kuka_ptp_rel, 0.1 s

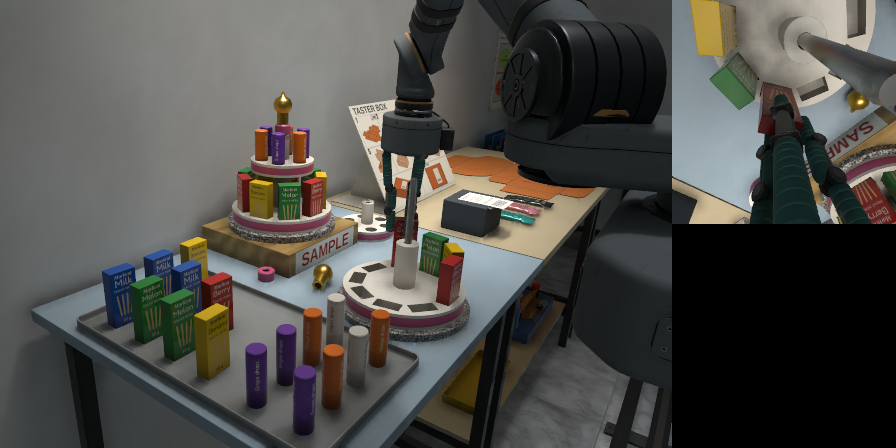R joints -24 69 51 85 -13 51 123, 512 -237 121, 1 0 -100, 2 100 1, 26. Torso joints 792. Base. Camera 103 573 447, 53 -77 -34, -82 -58 4

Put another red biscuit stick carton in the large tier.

PTP_REL {A1 -0.07, A2 0.11, A3 0.20, A4 0.07, A5 0.11, A6 -0.32, A7 0.03}
GRIP(22.5)
